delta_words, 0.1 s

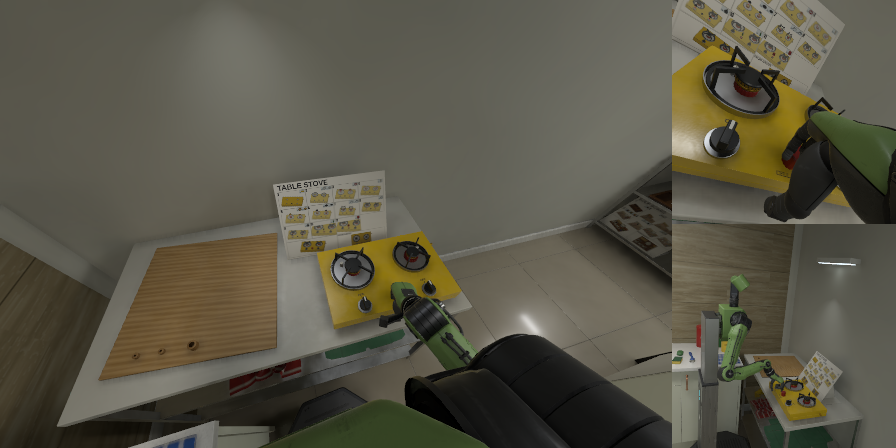R 178 673 270, 0 100 0, 6 0 100, 34, tips 15 12 124, 16 79 125, 6 43 74, -10 40 66. Base. Head -18 48. Camera 1614, 0 74 67, 100 0 0

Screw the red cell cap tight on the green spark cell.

R left 2 away 8 cw 1 open 5t500500500i498510500m500500499r500500500 B500500500
